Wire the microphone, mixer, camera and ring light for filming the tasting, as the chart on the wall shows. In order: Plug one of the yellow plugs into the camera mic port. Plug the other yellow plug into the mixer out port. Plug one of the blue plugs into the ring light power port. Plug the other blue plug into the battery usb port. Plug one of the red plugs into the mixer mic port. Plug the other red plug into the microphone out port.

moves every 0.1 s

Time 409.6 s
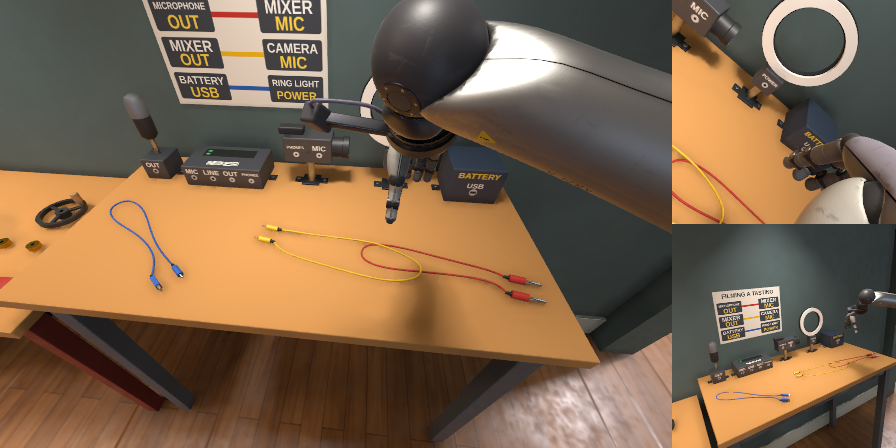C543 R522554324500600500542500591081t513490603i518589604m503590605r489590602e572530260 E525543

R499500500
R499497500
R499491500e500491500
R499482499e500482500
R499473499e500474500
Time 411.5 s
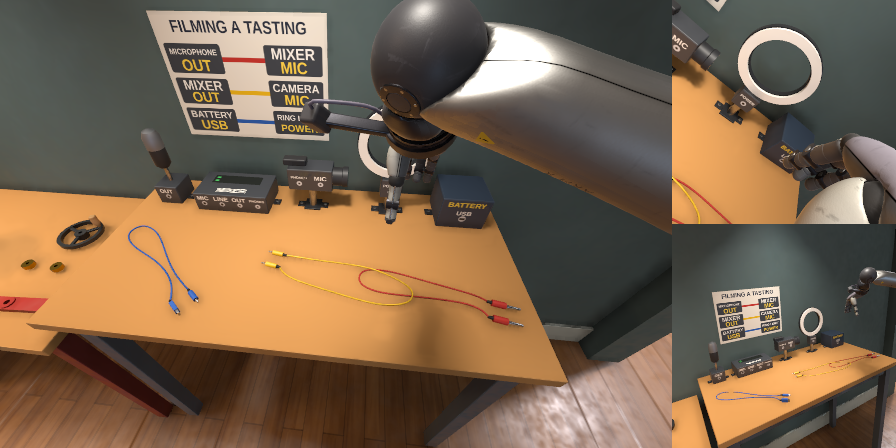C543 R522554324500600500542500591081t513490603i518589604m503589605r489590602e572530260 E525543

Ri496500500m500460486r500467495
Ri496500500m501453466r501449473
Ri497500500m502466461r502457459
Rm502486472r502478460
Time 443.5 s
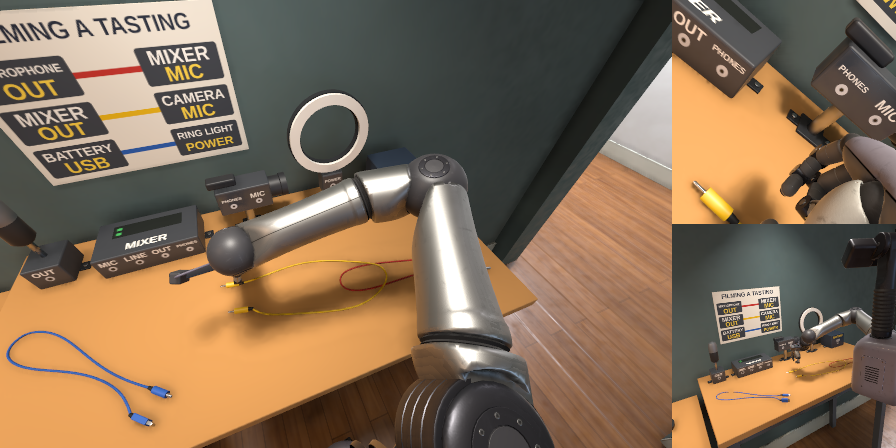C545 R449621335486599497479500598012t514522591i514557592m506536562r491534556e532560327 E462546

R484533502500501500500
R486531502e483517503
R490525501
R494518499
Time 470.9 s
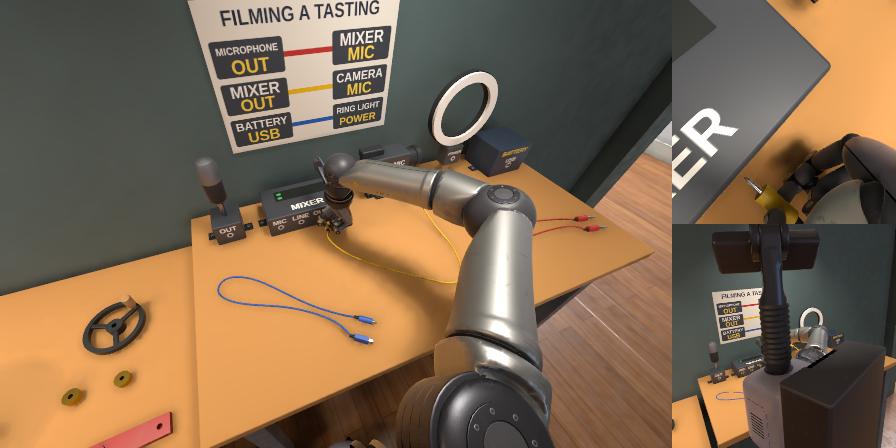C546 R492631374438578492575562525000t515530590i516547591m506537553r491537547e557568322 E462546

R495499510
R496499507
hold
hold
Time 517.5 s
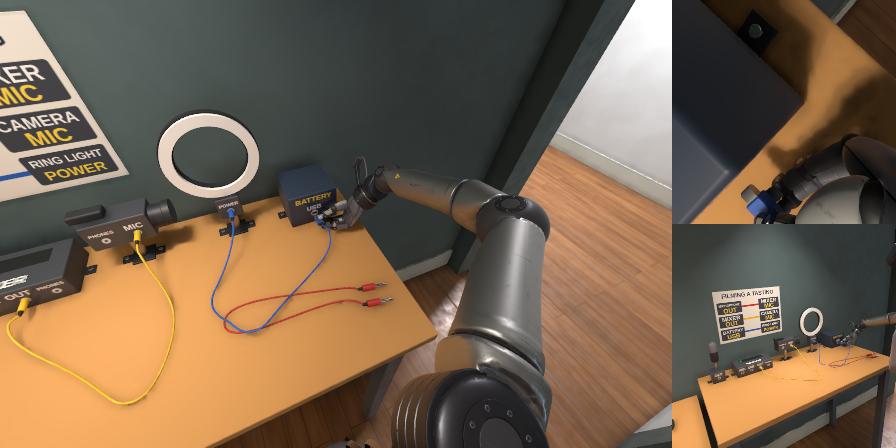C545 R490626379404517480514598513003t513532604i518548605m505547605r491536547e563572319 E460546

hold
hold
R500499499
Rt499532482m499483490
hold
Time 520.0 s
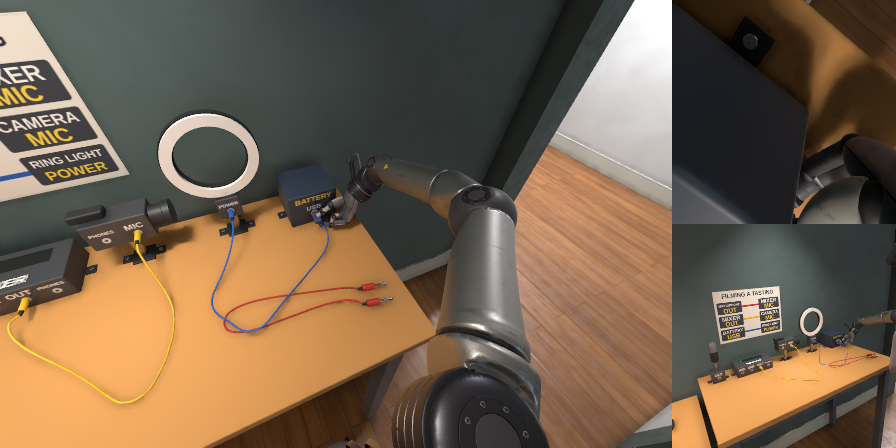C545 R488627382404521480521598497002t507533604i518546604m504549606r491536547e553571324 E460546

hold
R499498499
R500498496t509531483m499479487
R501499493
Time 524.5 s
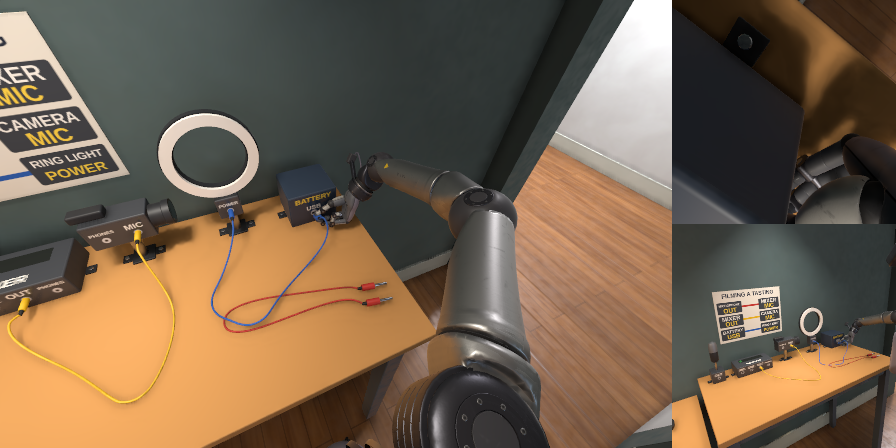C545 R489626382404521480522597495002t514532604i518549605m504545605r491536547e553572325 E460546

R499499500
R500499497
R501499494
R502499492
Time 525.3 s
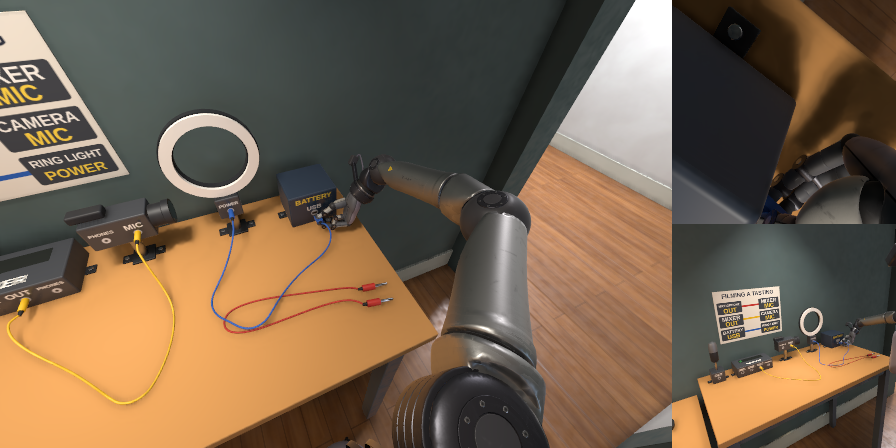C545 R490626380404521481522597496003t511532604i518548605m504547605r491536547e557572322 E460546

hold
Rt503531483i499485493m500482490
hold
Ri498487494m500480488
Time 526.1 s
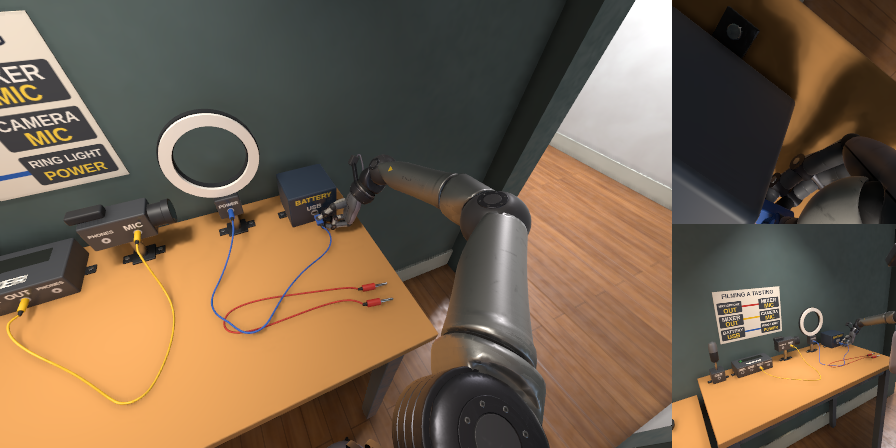C545 R490626380404521481522597496002t507533604i520545604m505549606r491536547e558572322 E460546

R499500499499500500500
R498501499496500498500
R497501500494500498500
R496501502t508531483
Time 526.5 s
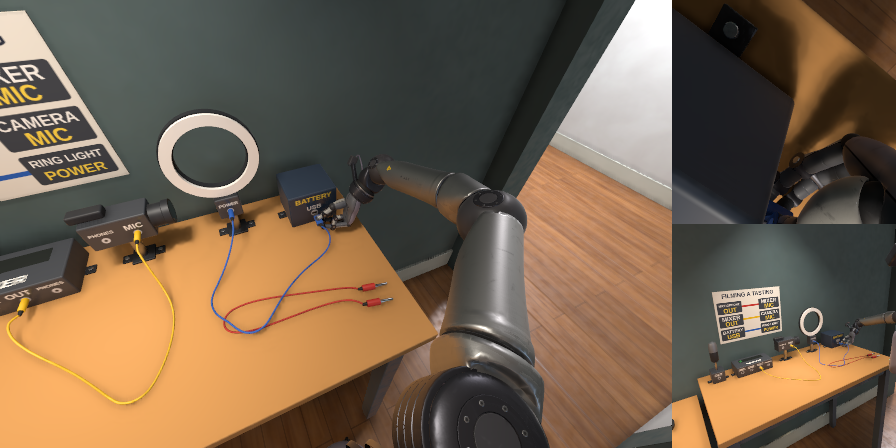C545 R490627380404522480523597493002t509532604i521546604m505549606r491536547e556572323 E460546

R495500505498500499500
R495500508
R495499508t508531483i496489495
hold
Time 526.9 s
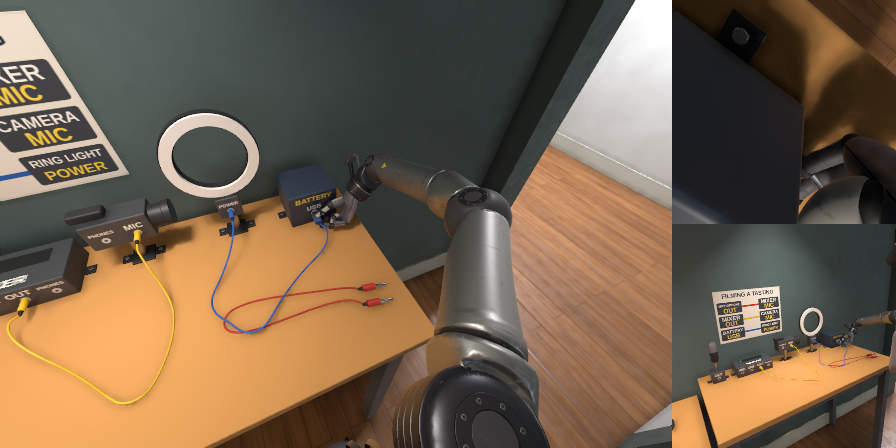C545 R488627382405522479524597491002t509532604i521547605m505548606r491536547e552572325 E460546

hold
R497499504t509531483i498486494m499479487
hold
hold
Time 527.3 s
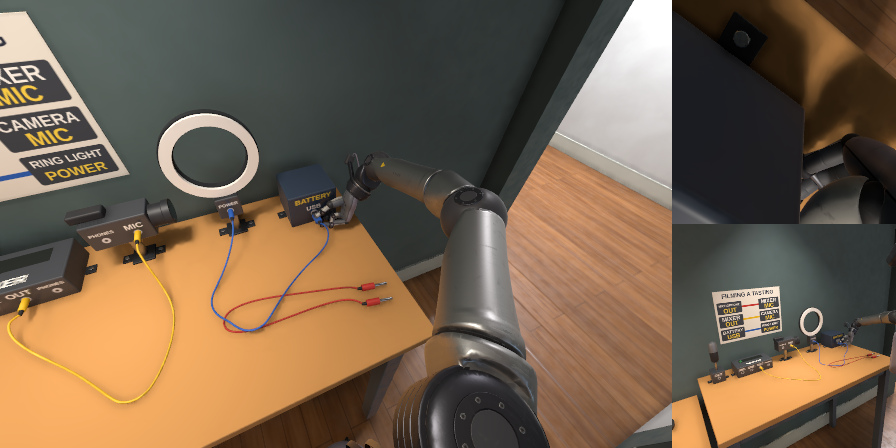C545 R488627382405522479525596491002t509532604i522546605m505548606r491536547e551572326 E460546

Rt510532482i495490495m499479487
hold
R497499500
R499499497t511531482i497486493
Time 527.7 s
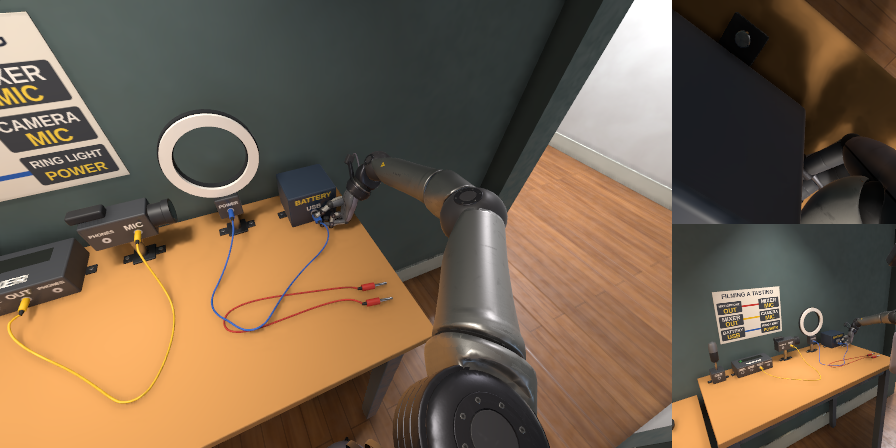C545 R488627382405522479524597491003t509532604i519547605m504548606r491536547e551572326 E460546

R500500494
R502500492
R502499493
Rt505532482i497484493m500483490
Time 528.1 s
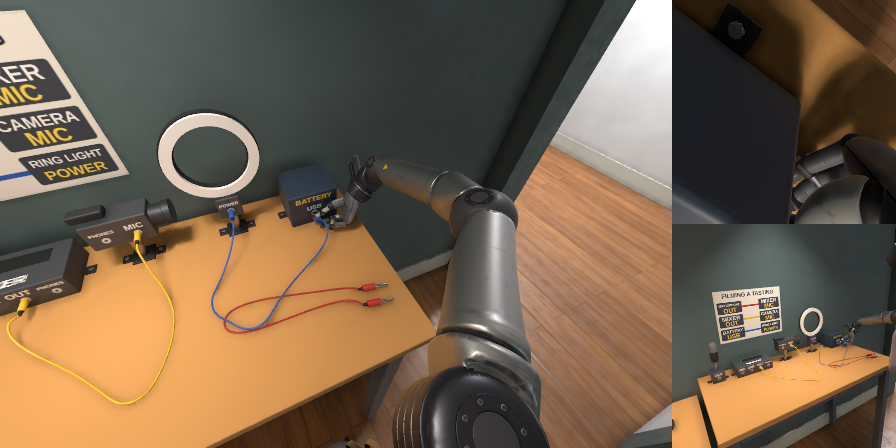C545 R489627380405522480524597491003t515532604i520549605m505545604r491536547e554572324 E460546

hold
Rt502532482m500486491
Ri494486494
hold
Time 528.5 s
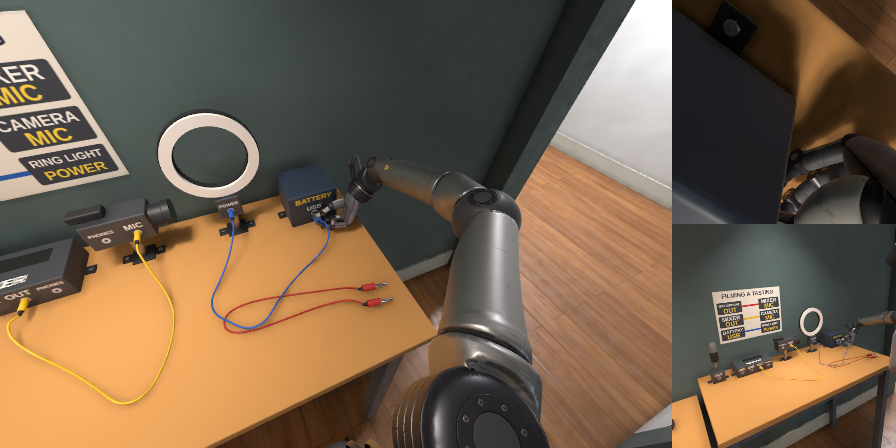C545 R489627380405522480524597491002t516531604i524548605m504545604r491536547e555572323 E460546

hold
Ri494484493m500486492
hold
R501499499t502532482i496482492
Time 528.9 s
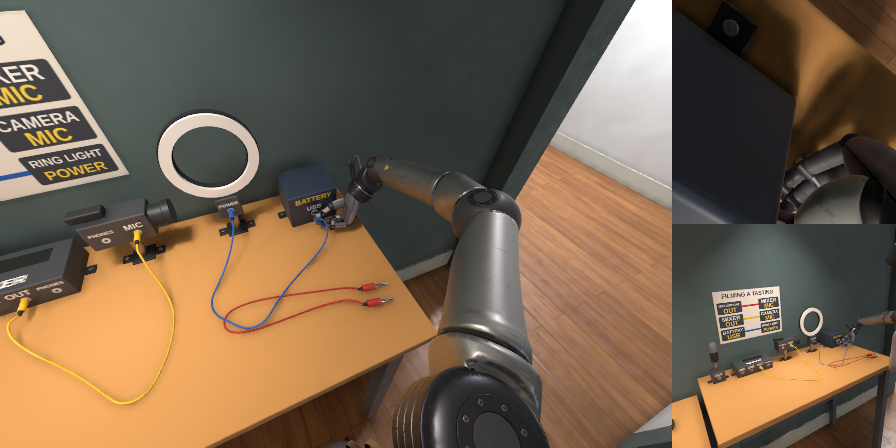C545 R489627380405522480524597491002t517533604i517550605m505544604r491536547e555572323 E460546

R502499500t499531483i499479490m499486491
R502498501i500478489
R500498503t496529484i500477489m499488492
R497499506t495530483i499478489
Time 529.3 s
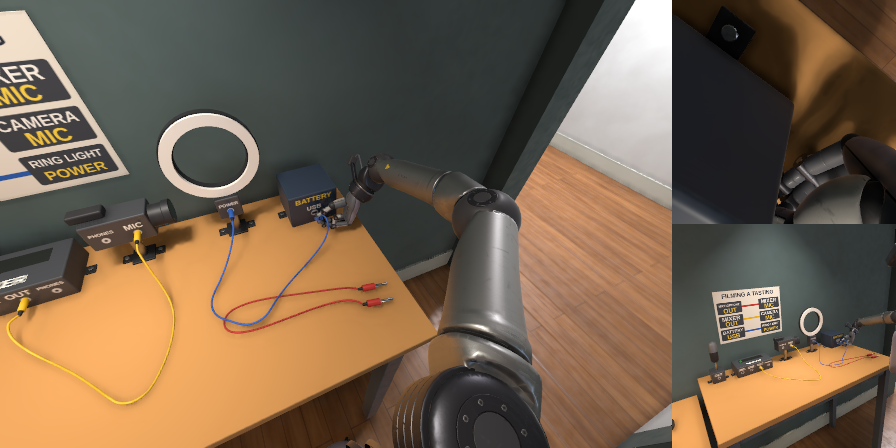C545 R490627380405522480524597491001t519533604i519550605m505543604r491536547e555572324 E460546

R495499508i497480491
R496499507
hold
Rt495532482i495484493m499488492
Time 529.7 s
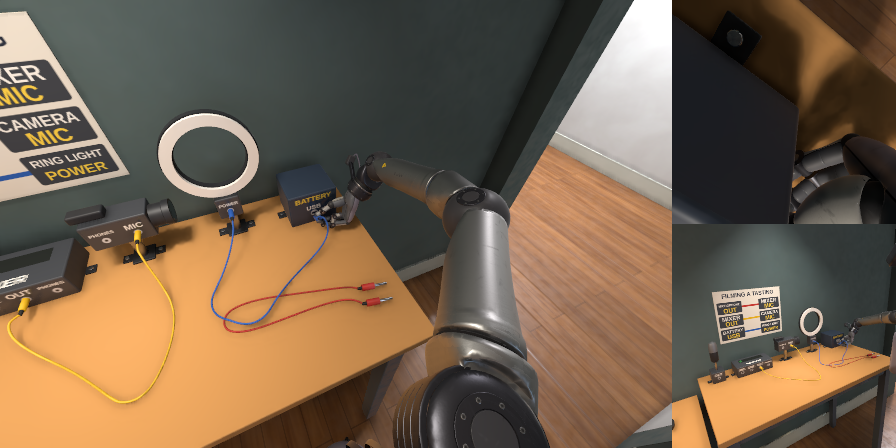C545 R489627382405522479525596490002t517532604i523549605m505544604r491536547e551572326 E460546

hold
R496498506
Ri495483492
hold
R497498504
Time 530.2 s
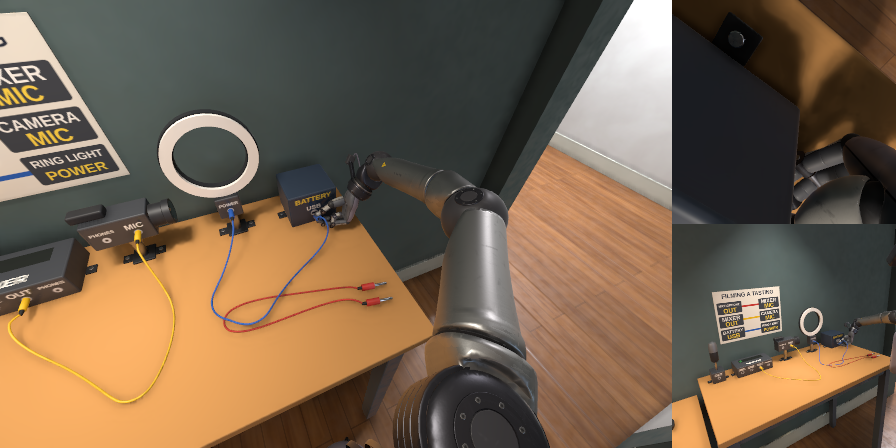C545 R489627382405522479525596490003t516532604i522549605m505545604r491536547e551572326 E460546

R498498501
R499498498
R500498495
R501498494
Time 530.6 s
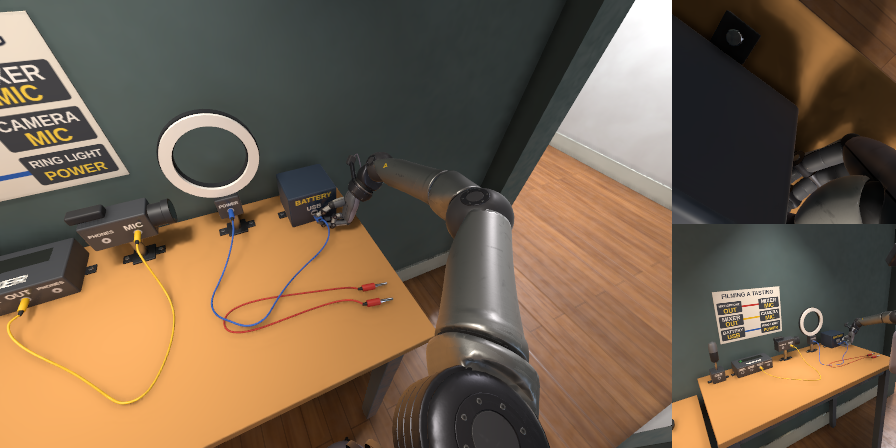C545 R489627381405522479525596490003t515532604i522549605m506546605r491536547e553572324 E460546

R501498494
Rt499531483i495486494m498482490
hold
hold
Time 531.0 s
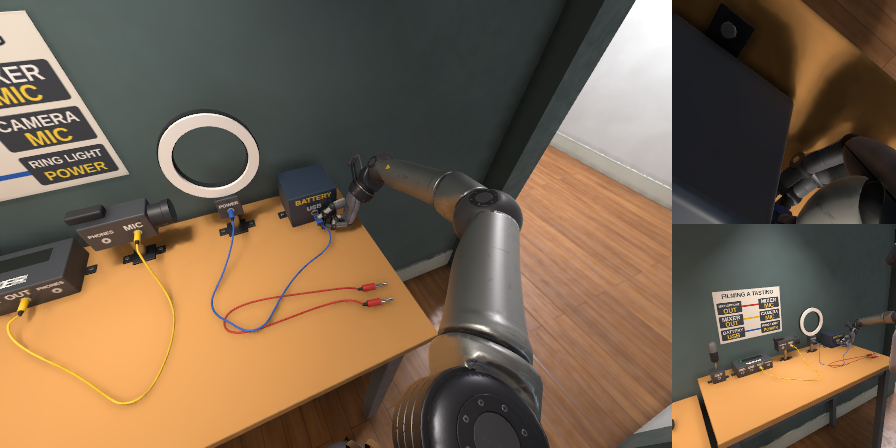C545 R490627380405522480524597491002t510532604i521546605m506549606r491536547e555572323 E460546

hold
R499499501503500501500t504530483i497487493m498479488
R498499504505500502500
R497499507505500502500
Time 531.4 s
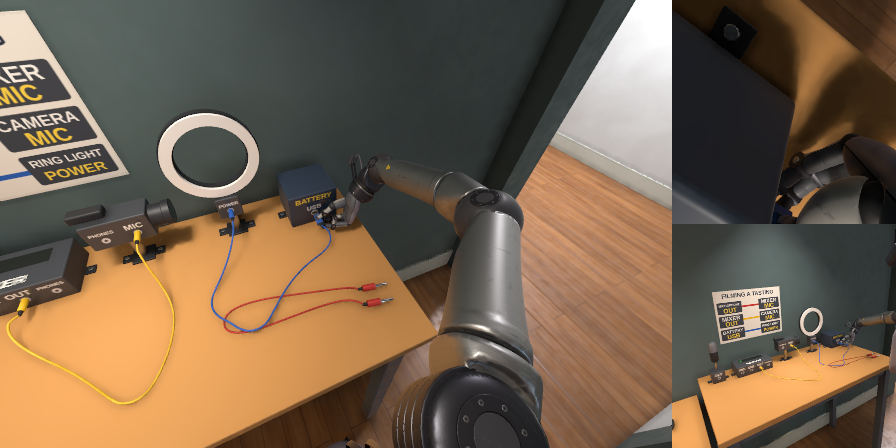C545 R490627380404522480523597493002t509532604i521545604m506549606r491536547e556572323 E460546

R496499509t505531483i496490495
hold
Rt507532483
Rt509531484i497489495
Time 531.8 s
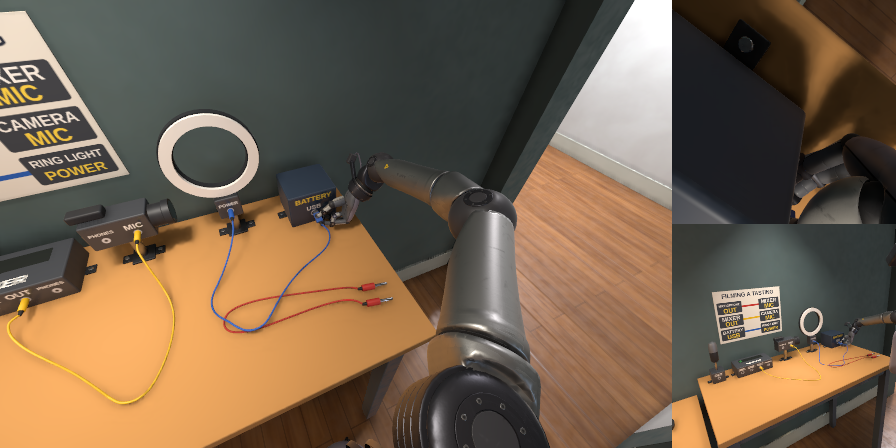C545 R489627382404521480522597496001t506533603i520545604m506549606r491536547e553572324 E460546

R498499501t511530484i497488495m498478487
hold
hold
R497499502500502500500t513531483i498488493
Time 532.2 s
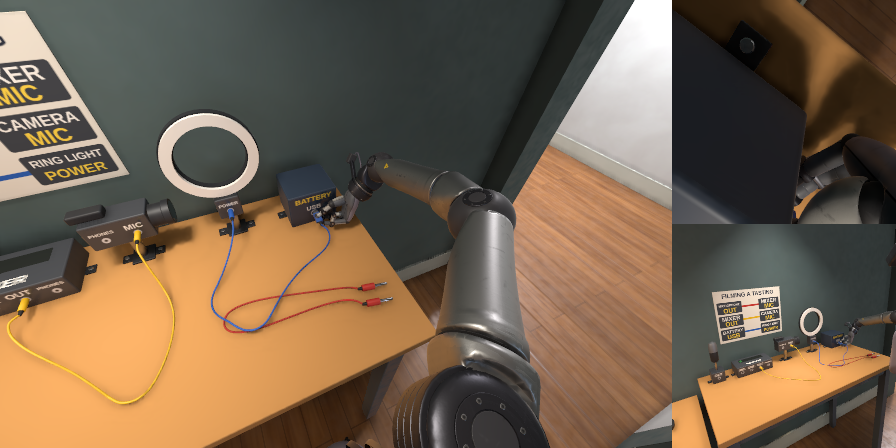C545 R489627383404521481522597496002t506533603i518545604m505549606r491536547e553572324 E460546

R496498503500504500500
R495498504500505500500
R495498505500505500500t515531483i500486493
R496498508500498500500
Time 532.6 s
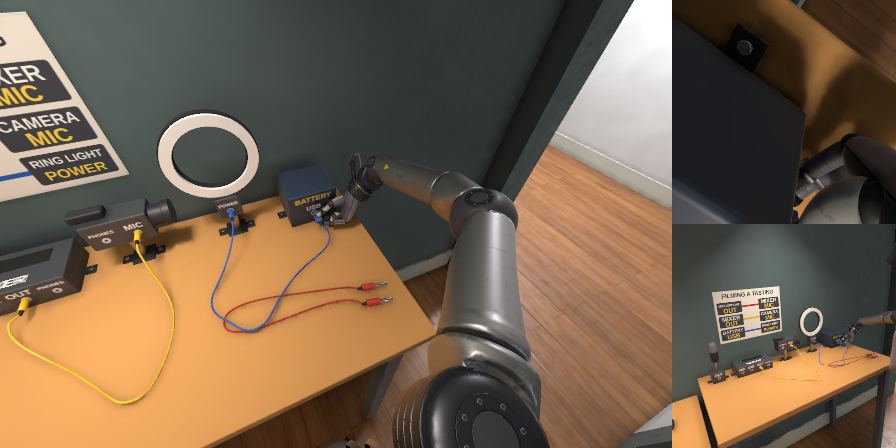C545 R488627383404521484522597495001t505533603i517545604m505550606r491536547e554572324 E460546

R496498509500492500500
R495498509500497501500t517531483i496492496m499477485e488506505
R494498507501505501500t512532482i495491496m499479488e503503499
R495497508501503501500e498503502
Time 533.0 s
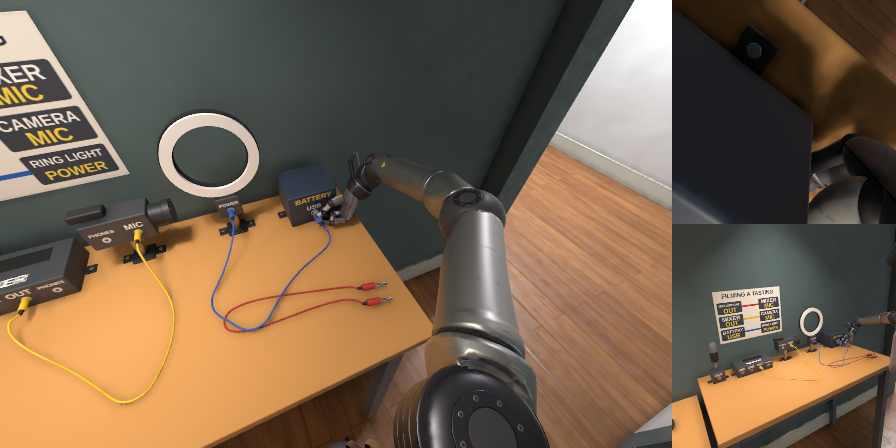C545 R488627384405521479523597495000t503534602i520542603m505551607r491536547e551573326 E460546

R496496509501496500500
R496497509500496500500t515528485i497491495m498477487
R495497508501501501500
Re504504498
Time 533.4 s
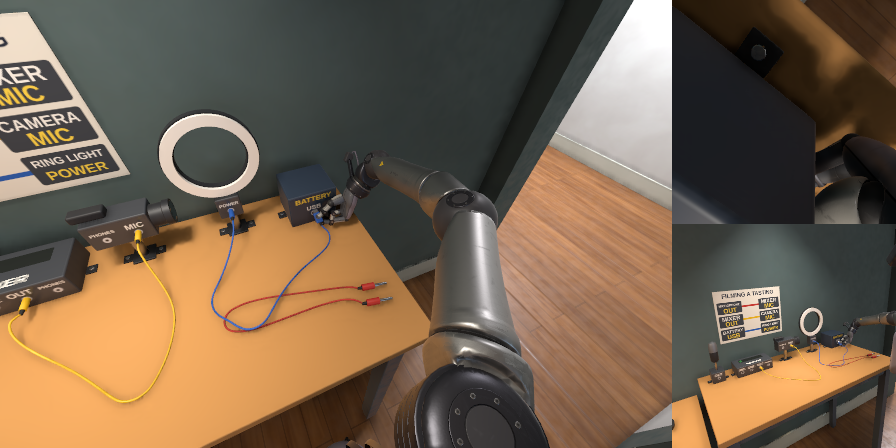C545 R488627385405522478523597495000t501537601i520541603m506552607r491536547e548574327 E460546

R495496507
R495496507501503501500
hold
hold
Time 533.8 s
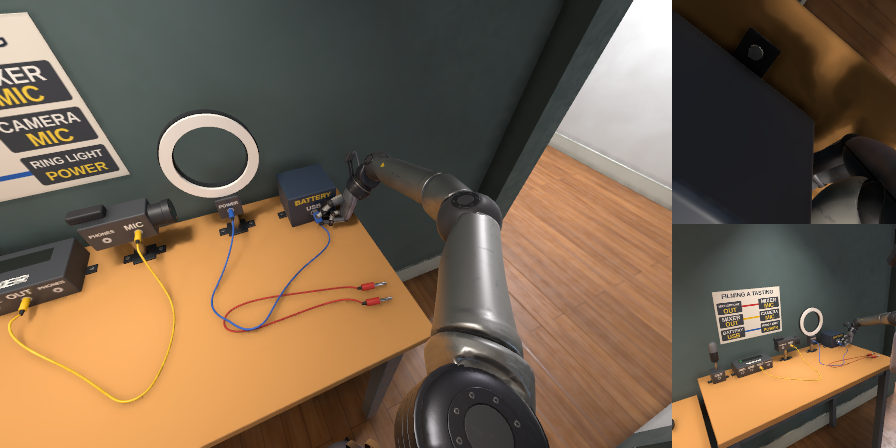C545 R488627385405522480523597495000t501537601i520541603m506552607r491536547e550575326 E460546

hold
R495497507501505501500
R494497506501506501500
R495497508501501501500
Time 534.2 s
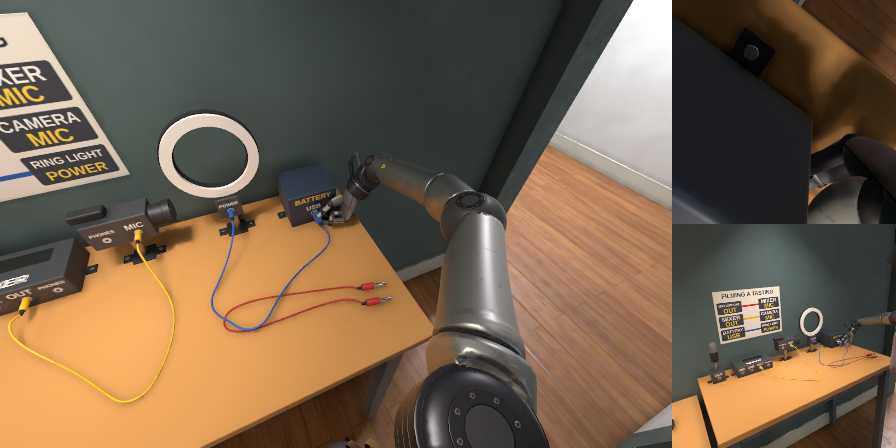C545 R488627385404522483523597494000t501537601i520541603m506552607r491536547e551574326 E460546

R496496510501493501500
R496496510501492501500
R496497509501495501500
hold
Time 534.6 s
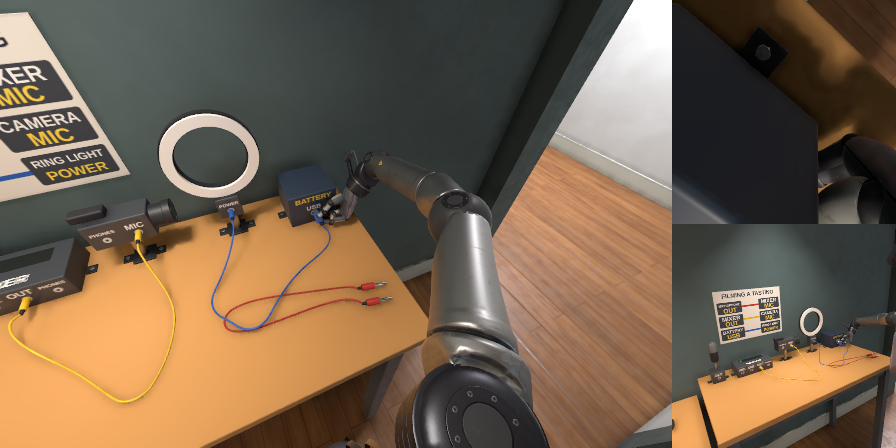C545 R488627385406522474523597496000t501537601i520541603m505552607r491536547e547575327 E460546

hold
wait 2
R496497506501502501500
R497497503501503501500
R498497500501504501500
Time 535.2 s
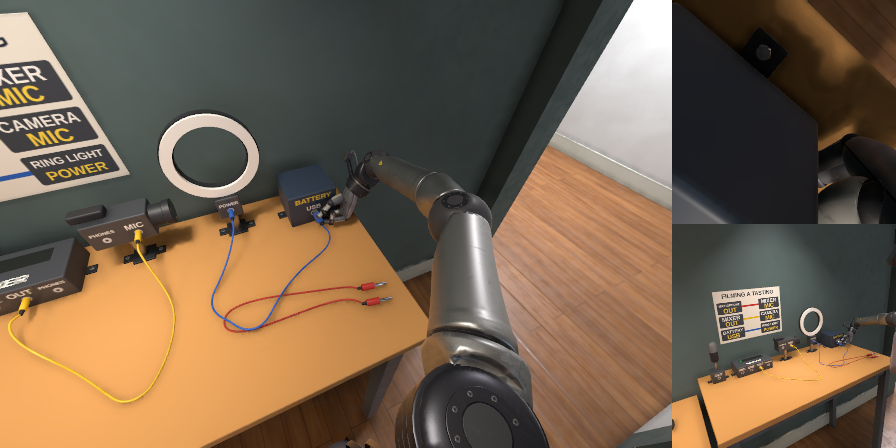C545 R488627385406521475523597496000t501537601i520541603m505552607r491536547e547575327 E460546

R499497497501505501500
R500497495501505501500
R501497493501504500500
hold
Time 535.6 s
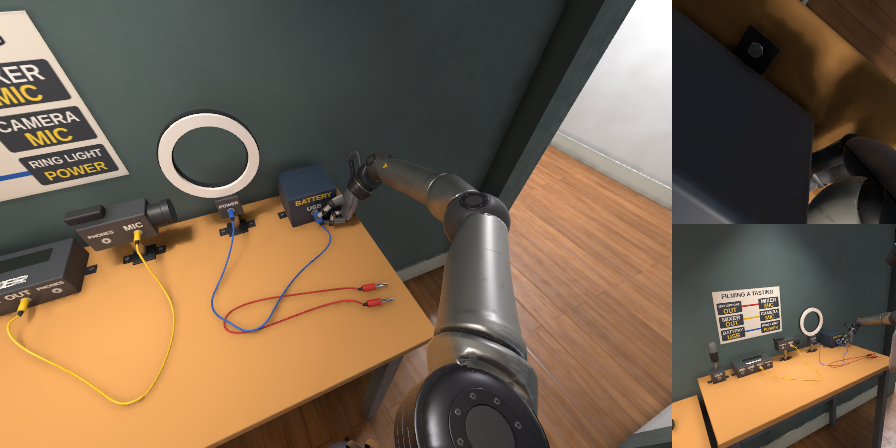C545 R489627383404521480522597496000t501537601i520541603m505552607r491536547e553574324 E460546

hold
hold
hold
hold
Rt508515494i498496498m499488495
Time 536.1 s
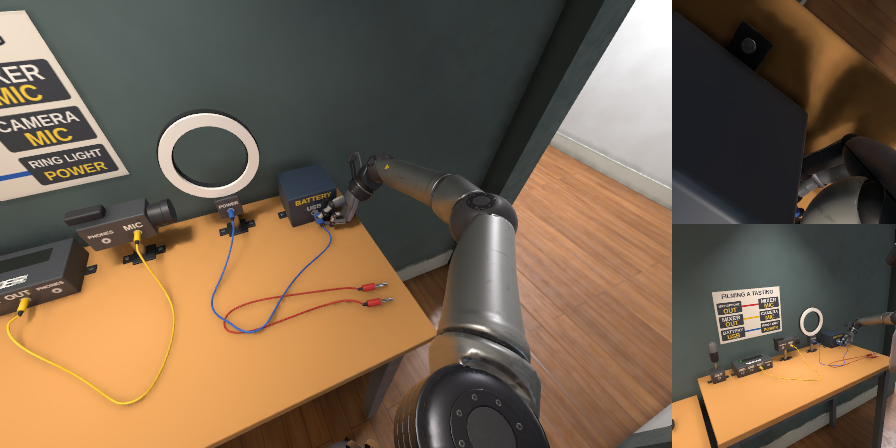C545 R489627382404521481522597496000t501537601i520541603m505552607r491536547e555574324 E460546

Rt499500500i500499500m500499500
R499500499t500499500i500501500m500501500
Rt501498500i501503500m500502500
Rt501497500i501504500m500504499
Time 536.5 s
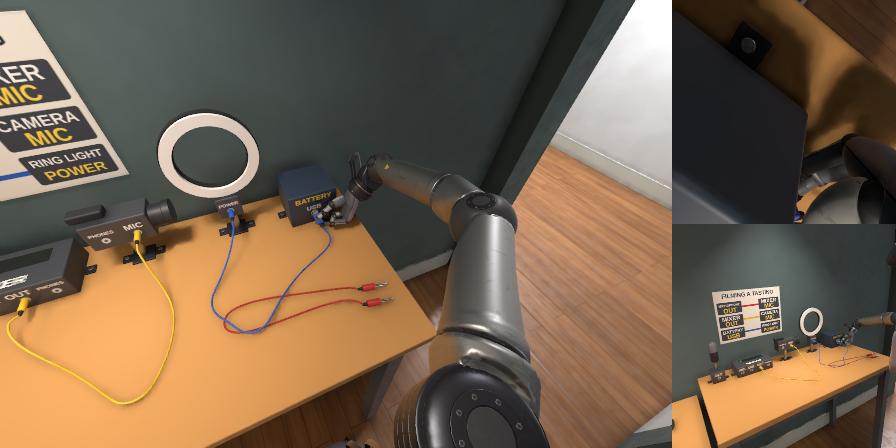C545 R489627382404521481522597496002t500534602i521543603m506554608r491536547e554574324 E460546

Rt504492501i502508501m500505499r500499502
R500499499t508491502i500510501m500503498r500499504
Rt509493502i500508501r500498505
Rt507496501i498504501m500502498r500499505
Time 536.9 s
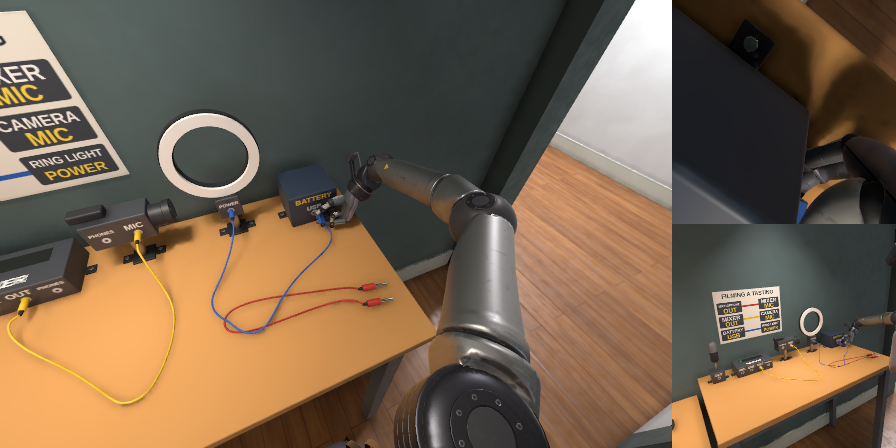C545 R489626383404521481522597496016t508526603i522553604m506554605r491534551e554574324 E460546

Rt504499501r500499504
Rt503499501r500500503
Rm500504501
R507500497
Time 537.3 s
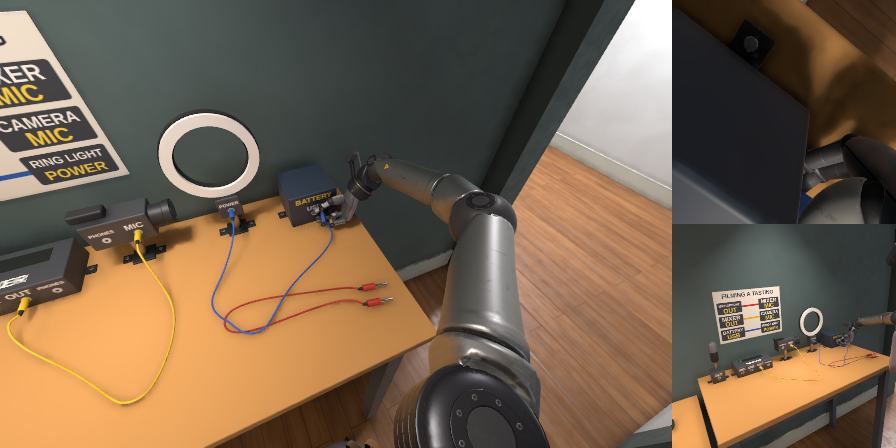C545 R489626383404521481522597496017t512524605i520554605m505553604r491534555e554574324 E460546

R517498493
R527493485502501501500m499504501
R532487473506501502500
R531483466509501502500m500501501
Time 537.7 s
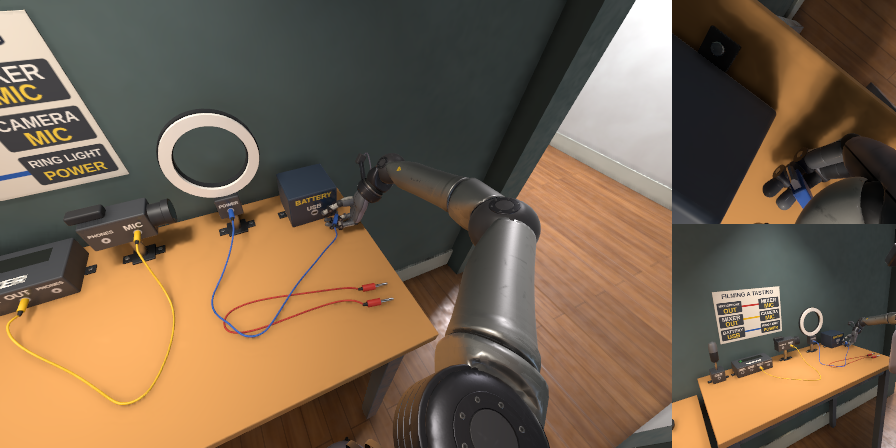C545 R496625379404521482522598498019t513524605i520554605m505557605r491534555e563573319 E460546

R525483465510501502500m501498500
R518485471508500502500
R512489479506500501500
R508493486
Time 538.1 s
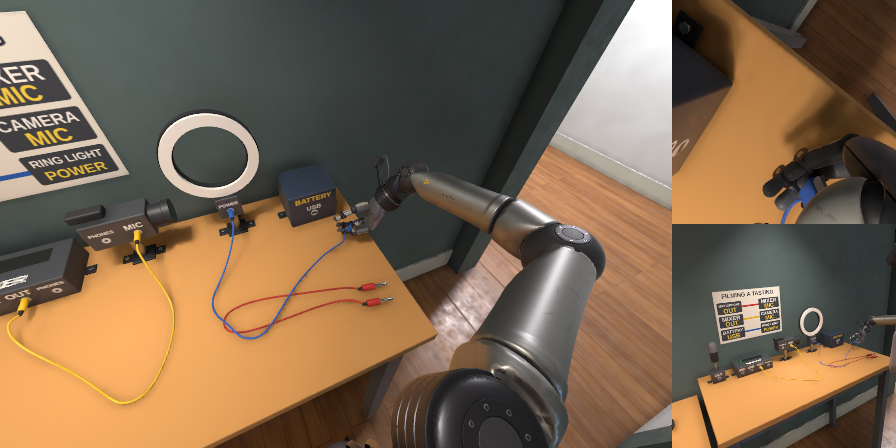C545 R503620369403521485520598507019t513524605i520554605m506556605r491534555e577576308 E460546

R504496493502500500500
hold
hold
hold
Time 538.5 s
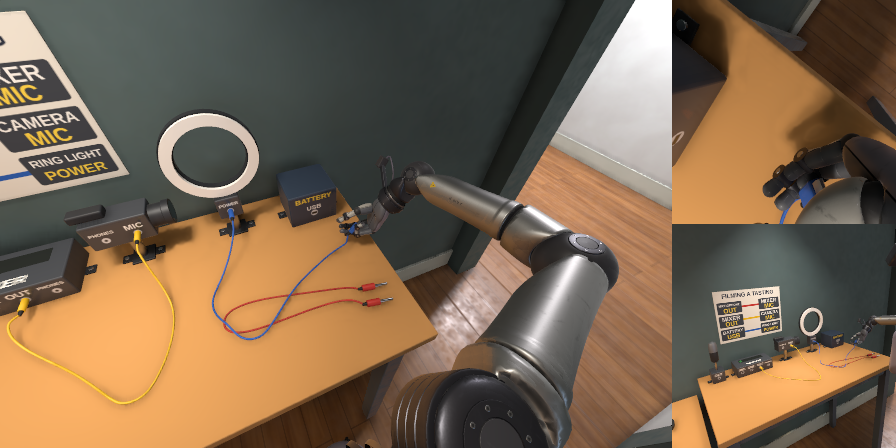C545 R504619368403521486520598509019t513524605i520554605m506556605r491534555e579576306 E460546

R493502491502500495500t500496500i500504500m500503500
R487505484504499488500i500505500m500504500
R483506479507499480500t500493500i500507500m500507500
R482506478509499475500t500497500i500503500m500503500
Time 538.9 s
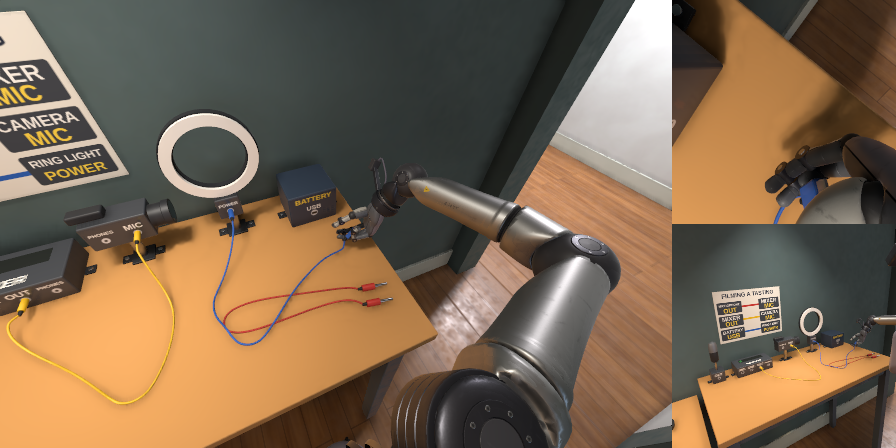C545 R501621364406532486530595512027t512520605i520559605m506560605r491534555e579576306 E460546

R483506481510499472500t500494500i500506500m500505500
R485506484510499470500t500497500i500503500m500502500
R487506487511499470500t500493500i499506500m500506500
R488505488511498469500t500497500i499503500m499503500
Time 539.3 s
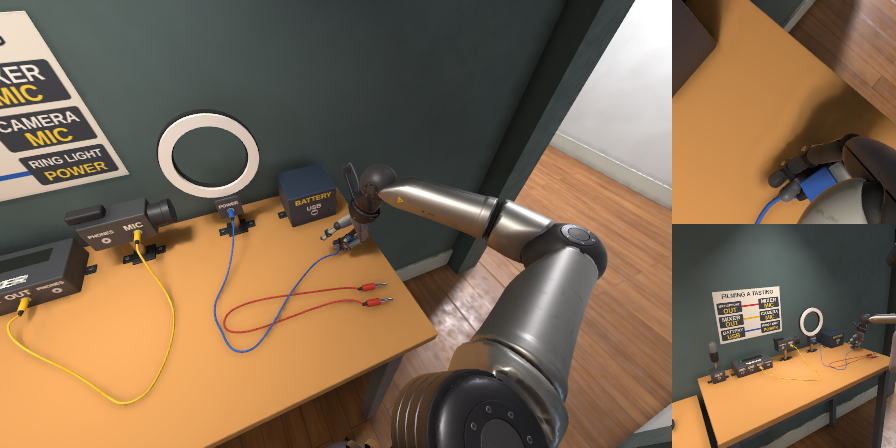C545 R497624358422562490559578523037t512514605i520564605m506564605r491534555e576574310 E460546

R489505490511498470500t500494500i500506500m499506500
R491505492511498469500t500497500i500503500m500503500
R492506494511499470500t500495500i500505500m500505500e464492525
R493507495511499469500m500504500e462494524
